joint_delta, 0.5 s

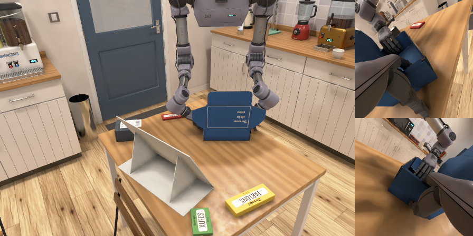R joints -1 -5 80 47 -85 -102, 328 -79 23, 0 25 -97, -8 97 25, 3, tips 17 43 119, 22 60 124, 5 61 124, -12 62 121, -32 67 109. L joints -10 -2 92 36 -81 -92, 302 151 16, 0 -1 -100, -6 100 -1, 96, tips 15 12 123, 26 -105 124, 5 -105 125, -16 -106 122, -40 -102 103. Torso joints 643. Base. Camera 1527 -45 810, -85 -12 -51, -12 99 -4

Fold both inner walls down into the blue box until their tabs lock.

R505498477504510500498t502520491i499485495m500494498r500498500l500498500 L499498501489498503500t500500500i499507501m500498500r500501500l500500500 T498 B500500500
